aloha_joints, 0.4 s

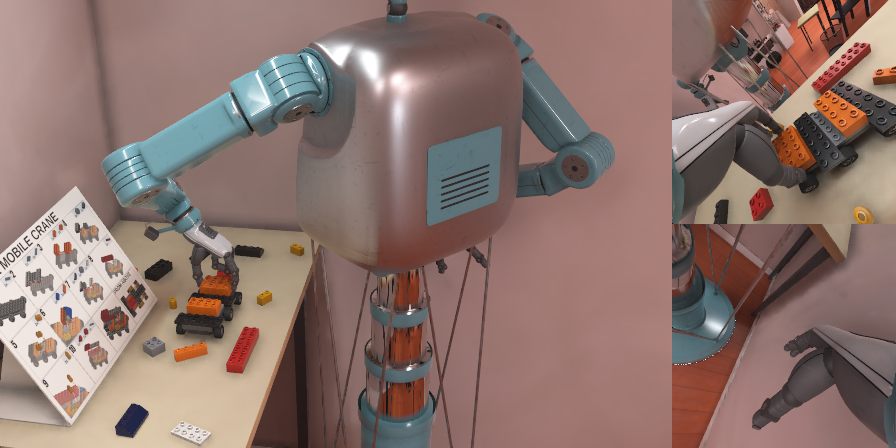R joints -50 14 -4 123 -2 -52 -10, 93 -275 -12, -28 -30 -91, 87 33 -38, 96, tips 15 -12 123, 21 106 124, 4 106 125. L joints 44 56 -79 91 -81 71 68, 276 278 53, -1 0 -100, 73 68 0, 37, tips 15 -11 125, 15 -83 125, 6 -44 63. Torso joints 436. Base. Camera -1142 999 982, 72 -53 -45, -59 -80 -1
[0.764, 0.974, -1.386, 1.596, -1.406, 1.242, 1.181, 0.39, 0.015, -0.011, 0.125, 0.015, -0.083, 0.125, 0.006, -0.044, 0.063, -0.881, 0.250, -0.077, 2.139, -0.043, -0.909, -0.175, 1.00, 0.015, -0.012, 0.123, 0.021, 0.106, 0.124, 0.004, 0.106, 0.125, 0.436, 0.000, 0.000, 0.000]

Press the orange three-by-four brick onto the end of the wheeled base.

[0.756, 0.961, -1.388, 1.563, -1.403, 1.239, 1.157, 0.24, 0.017, -0.040, 0.119, 0.018, -0.055, 0.120, 0.006, -0.044, 0.063, -0.879, 0.248, -0.078, 2.141, -0.044, -0.914, -0.175, 1.00, 0.015, -0.012, 0.123, 0.021, 0.106, 0.124, 0.004, 0.106, 0.125, 0.435, 0.000, 0.000, 0.000]
